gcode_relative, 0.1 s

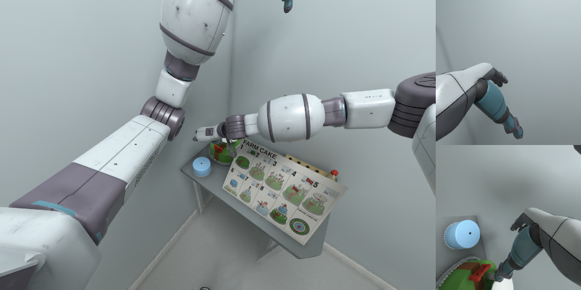R 650 134 176, 57 11 -81, -5 99 10, 80, tips 21 -11 152, 22 125 154, 9 54 93. L 733 -120 719, 38 -55 -74, -79 22 -57, 119, tips 22 14 152, 30 -130 154, 6 -130 154. Base. Camera 122 10 689, 70 9 -71, 13 -99 0

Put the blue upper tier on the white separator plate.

T1 G91 G1 X-6.7 Y5.9 Z-11.4 A-0.9 B1.0 C-1.8 S80.4
